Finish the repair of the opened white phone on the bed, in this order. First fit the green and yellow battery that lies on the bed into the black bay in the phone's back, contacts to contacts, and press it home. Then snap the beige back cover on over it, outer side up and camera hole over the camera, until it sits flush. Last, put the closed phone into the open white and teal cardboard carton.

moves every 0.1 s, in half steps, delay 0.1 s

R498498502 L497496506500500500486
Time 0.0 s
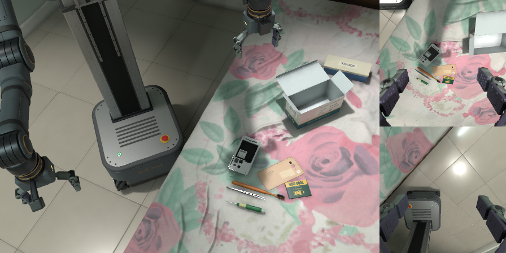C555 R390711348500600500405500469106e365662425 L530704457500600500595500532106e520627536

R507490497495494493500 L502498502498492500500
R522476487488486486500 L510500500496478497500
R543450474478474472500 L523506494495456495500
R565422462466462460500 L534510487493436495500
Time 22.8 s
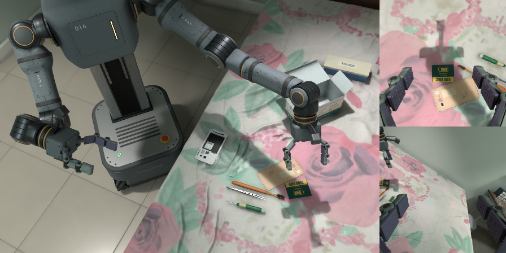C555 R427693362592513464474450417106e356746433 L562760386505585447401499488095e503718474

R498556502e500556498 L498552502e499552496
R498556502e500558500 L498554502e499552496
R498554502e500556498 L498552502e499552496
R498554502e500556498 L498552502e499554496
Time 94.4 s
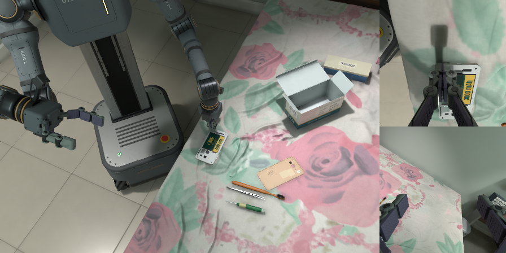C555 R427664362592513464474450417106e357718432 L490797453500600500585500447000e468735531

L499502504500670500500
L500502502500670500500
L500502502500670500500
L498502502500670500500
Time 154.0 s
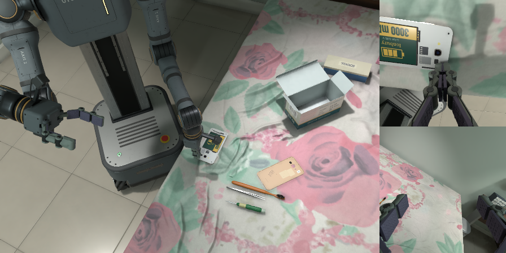C555 R427664362592513464474450417106e357718432 L475796423501600499481500402000e450737501

L500498502500332502500
L500498502500332500500
L500498502500332500500
L500498502498332500500
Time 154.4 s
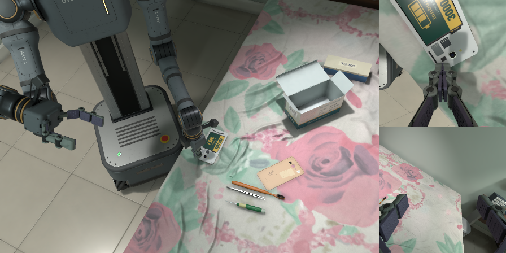C555 R427664362592513464474450417106e357718432 L475796423500600500556500417000e450737501

L500498502498332500500
L500498502498334500500
L500498500500334502500
L500498500500334502500
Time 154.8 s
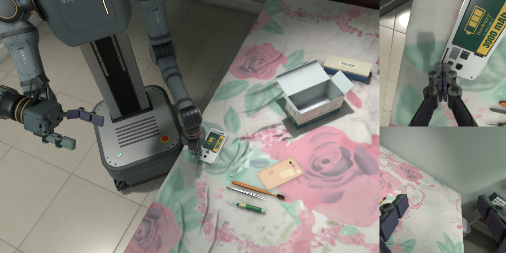C555 R427664362592513464474450417106e357718432 L475796423501600499600499492000e450737501

L500498500500332502500
L500498502500332500500
L500498502498332500500
L500498502498332500500
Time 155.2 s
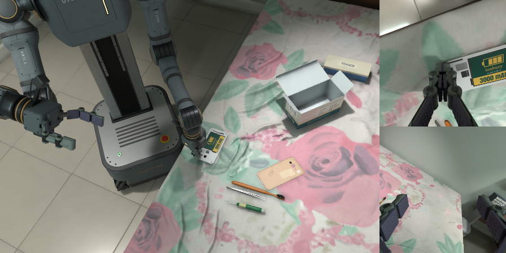C555 R427664362592513464474450417106e357718432 L475796423500600500560500580000e450737501

L500498502498332500500
L500498500498332502500
L500500500498334502500
L500500500500334502500
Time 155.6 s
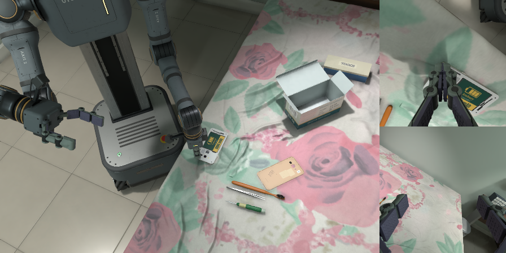C555 R427664362592513464474450417106e357718432 L475796423501600500486500599000e450737501

L500498502500334500500
L500498502500332500500
L500498502500340500500
L498504502498382500500
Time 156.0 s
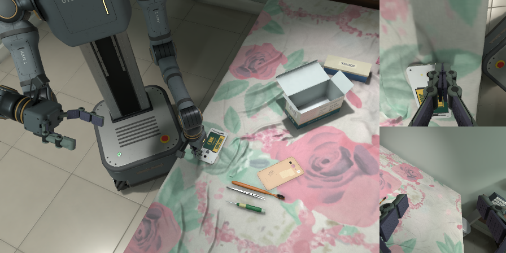C555 R427664362592513464474450417106e357718432 L475796423500600500409500541000e450737501

L500508502498438500500
L500510502500520500500
L500506502500588500500
L500504502500636500500
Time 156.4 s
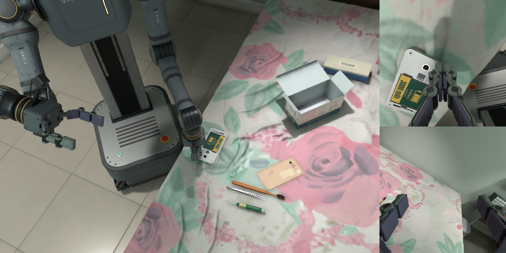C555 R427664362592513464474450417106e357718432 L475797423501600499400500497000e450737501

L500502502500658500500
L500502502502666498500
L500502502502668498500
L500502502502668498500
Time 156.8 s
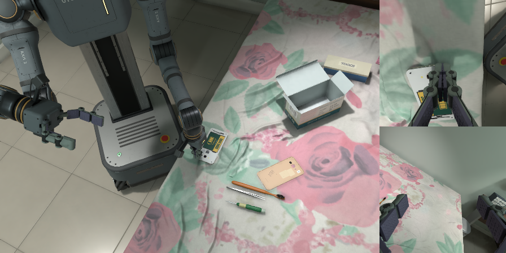C555 R427664362592513464474450417106e357718432 L475797423500600499425501566000e450737501

L500502502502670500500
L500502502502670500500
L500502502502670500500
L500502502500670500500
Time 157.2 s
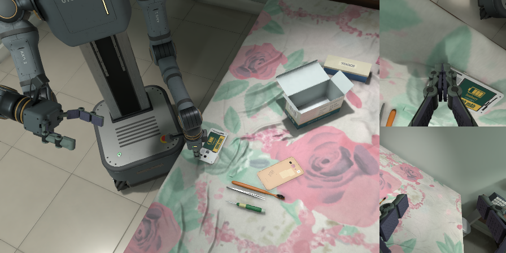C555 R427664362592513464474450417106e357718432 L475797423501600500504500600000e450737501

L500502502500670500500
L500502502500670500500
L500502502502670498500
L500502502502670498500
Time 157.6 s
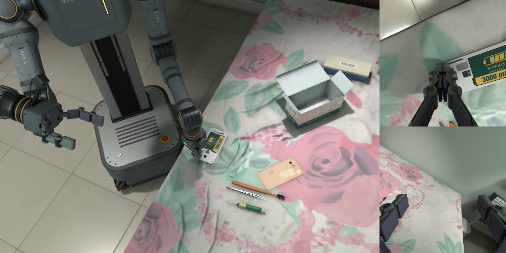C555 R427664362592513464474450417106e357718432 L475797423500600499581500559000e450737501

L500502502500670498500
L500502502500670498500
L500502502500670500500
L500502502500670498500
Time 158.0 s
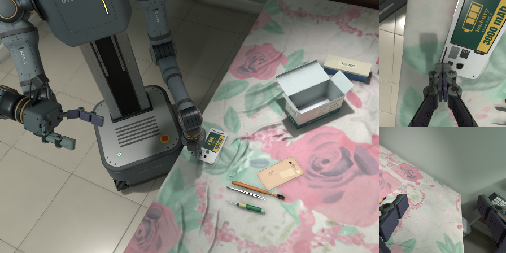C555 R427664362592513464474450417106e357718432 L475797423500600500599500485000e450737501

L500502502502670498500
L500502502500670498500
L500502502502670498500
L500502502502670500500
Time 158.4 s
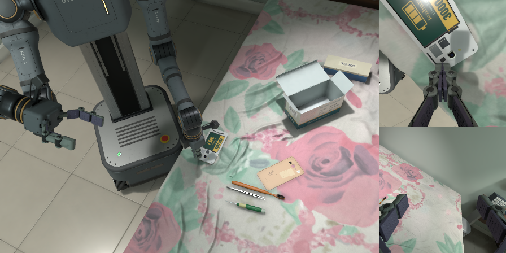C555 R427664362592513464474450417106e357718432 L475797423501600500539499408000e450737501

L500502502502670500500
L500502502500670500500
L500502502500660500500
L500502502500620500500
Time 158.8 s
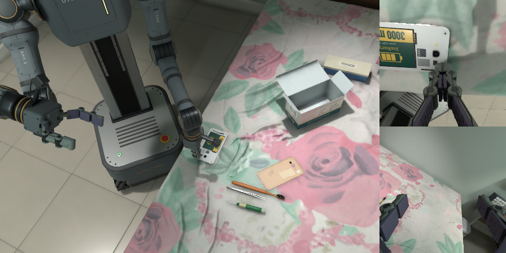C555 R427664362592513464474450417106e357718432 L475797423500600500453500412000e450737501

hold
hold
hold
L500502502500506500500
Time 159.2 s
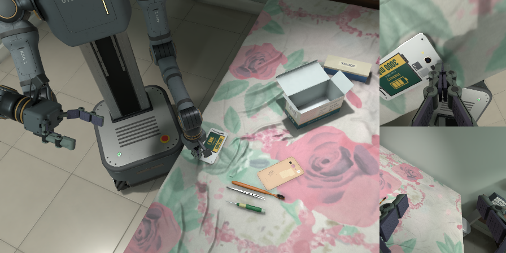C555 R427664362592513464474450417106e357718432 L475797423500600500416500446000e450737501

hold
hold
L500496502
L500492502500492500500
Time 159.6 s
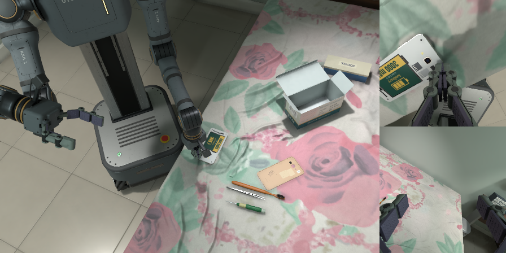C555 R427664362592513464474450417106e357718432 L475797423500600500415500447000e450737501

L500492502500452500500
L500492502500402500500
L500494502498364500500
L500496500498344500500
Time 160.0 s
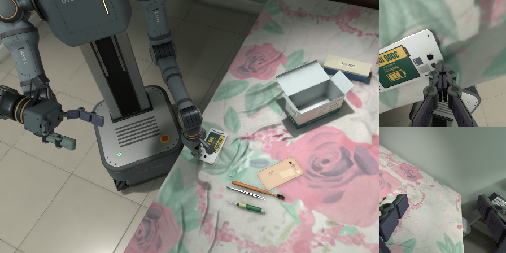C555 R427664362592513464474450417106e357718432 L475797423500600500434500425000e450737501

L500498500498336500500
L500498500500334502500
L500498500500334502500
L500498502500334502500
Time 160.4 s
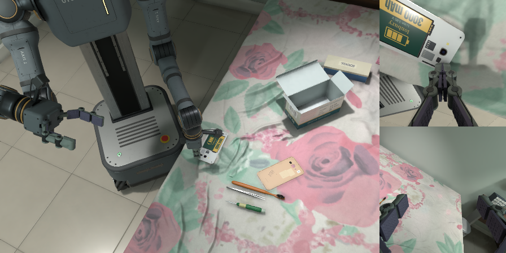C555 R427664362592513464474450417106e357718432 L475796423500600500514500401000e450737501

L500498502500332500500
L500498502500332500500
L500498502498332500500
L500498500498332500500
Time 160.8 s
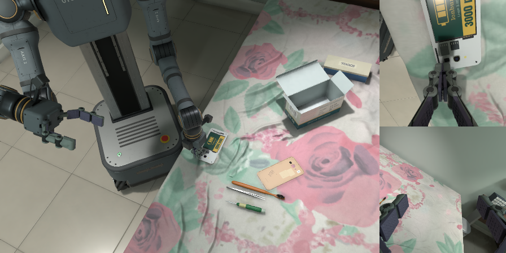C555 R427664362592513464474450417106e357718432 L475796423500600500586500449000e450737501

L500498502498332500500
L500498500500332502500
L500498502500334502500
L500500502500334502500
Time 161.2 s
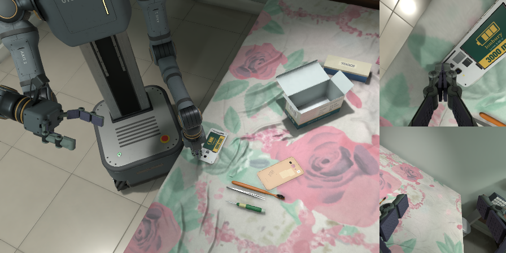C555 R427664362592513464474450417106e357718432 L475796423500600500593500536000e450737501

L500500502500332500500
L500498502498332500500
L500498500498332500500
L500498500498332500500
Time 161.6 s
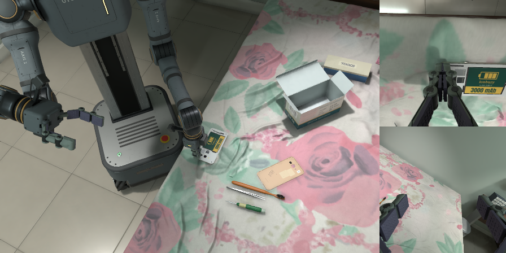C555 R427664362592513464474450417106e357718432 L475796423500600500530500595000e450737501

L500498500498332500500
L500498502500334502500
L500498502498334502500
L500498502498334502500
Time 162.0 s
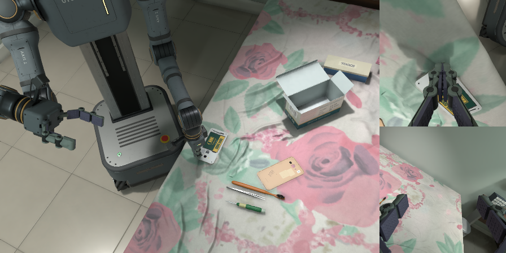C555 R427664362592513464474450417106e357718432 L475796423500600500445500583000e450737501

L500498502498332500500
L500500502500340500500
L500504500500382500500
L500508500500438500500
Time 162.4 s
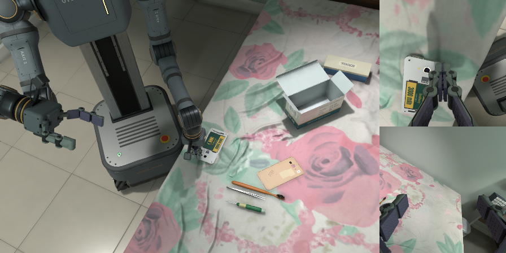C555 R427664362592513464474450417106e357718432 L475797423501600500401501511000e450737501

L500508500500520500500
L500504502500588500500
L500504502500636500500
L500504502500658500500
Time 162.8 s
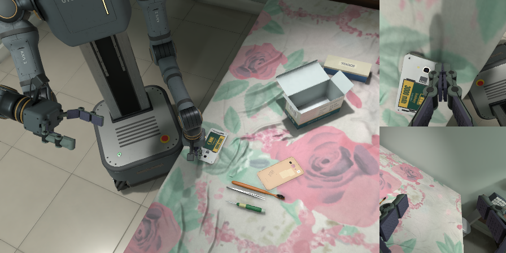C555 R427664362592513464474450417106e357718432 L475797423501600500402501519000e450737501

L500504502502666500500
L500504502502668498500
L500504502502668498500
L500504502500670498500
